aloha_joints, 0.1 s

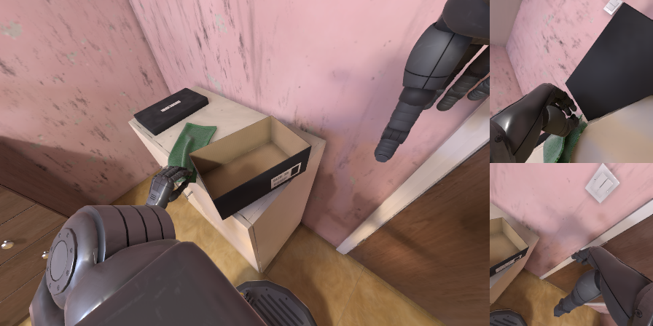R joints 141 10 -79 104 -83 100 -86, 364 52 344, 0 0 -100, 100 0 0, 96, tips 15 -12 123, 21 106 124, 4 106 125, -13 107 122, -28 104 102. L joints -47 -5 50 125 163 -34 -125, 216 467 32, 87 24 -43, -42 -11 -90, 10, tips 15 -35 124, 21 -60 124, 4 -59 125, -12 -59 121, -28 -61 109. Torso joints 185. Camera 129 59 484, 42 50 -76, 68 -72 -11
[-0.821, -0.086, 0.874, 2.186, 2.846, -0.586, -2.177, 0.10, 0.015, -0.035, 0.124, 0.021, -0.060, 0.124, 0.004, -0.059, 0.125, -0.012, -0.059, 0.121, -0.028, -0.061, 0.109, 2.454, 0.179, -1.379, 1.807, -1.445, 1.751, -1.495, 1.00, 0.015, -0.012, 0.123, 0.021, 0.106, 0.124, 0.004, 0.106, 0.125, -0.013, 0.107, 0.122, -0.028, 0.104, 0.102, 0.185]

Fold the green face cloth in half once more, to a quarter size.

[-0.912, -0.095, 0.893, 2.238, 2.856, -0.581, -2.133, 0.19, 0.015, -0.030, 0.124, 0.021, -0.064, 0.125, 0.004, -0.064, 0.125, -0.012, -0.064, 0.121, -0.028, -0.066, 0.109, 2.453, 0.179, -1.379, 1.808, -1.446, 1.750, -1.494, 1.00, 0.015, -0.012, 0.123, 0.021, 0.106, 0.124, 0.004, 0.106, 0.125, -0.013, 0.107, 0.122, -0.028, 0.104, 0.102, 0.185]
